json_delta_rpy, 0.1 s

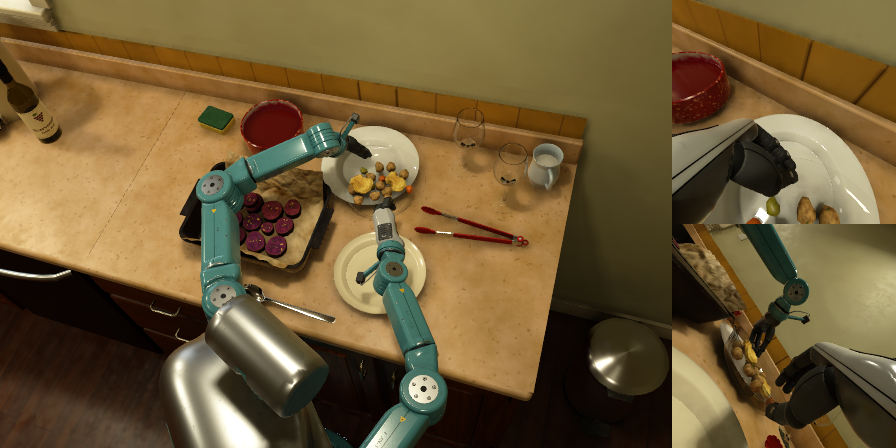R 540 335 78, 48 51 -72, 17 75 64, 26, tips 15 27 125, 21 67 126, 5 67 125. L 585 560 59, 63 -29 -72, 10 -89 44, 0, tips 16 -39 124, 21 -52 124, 5 -54 125. Camera 192 -435 1421, 14 52 -84, 89 -43 -12

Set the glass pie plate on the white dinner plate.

{"right": {"position": {"x": -2.7, "y": -5.1, "z": 16.4}}, "left": {"position": {"x": 1.1, "y": 4.4, "z": 1.2}}}
